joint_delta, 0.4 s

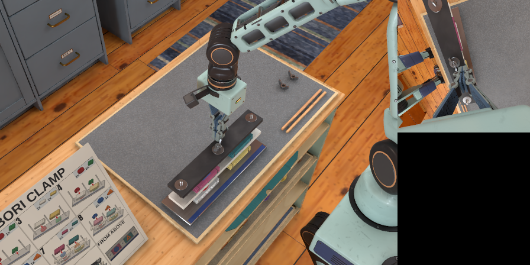R joints 30 23 49 119 -23 48 -59, 428 79 157, 0 1 -100, 100 0 0, 0. Torso joints 311. Base. Camera -1 648 1064, 40 -47 -79, -75 -66 0

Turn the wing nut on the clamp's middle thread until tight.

R490446525571532469530501 B500500500
